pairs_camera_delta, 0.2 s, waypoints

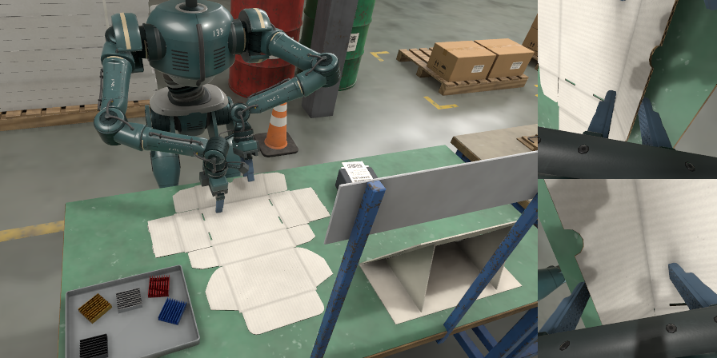R -174 53 1264, -14 64 76, 36 75 -56, 100. L -66 -8 1292, 12 96 26, -39 -19 90, 30. Base. Camera 1679, 9 -76 -65

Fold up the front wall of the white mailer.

R: position x=-5 y=+5 z=+9 rotation rx=+2.3 ry=-0.9 rz=+1.0 grip=-1 | L: position x=+10 y=+9 z=-20 rotation rx=+6.7 ry=-1.8 rz=+2.9 grip=-8 | base forward=+0 left=+0 turn_left=+0.0
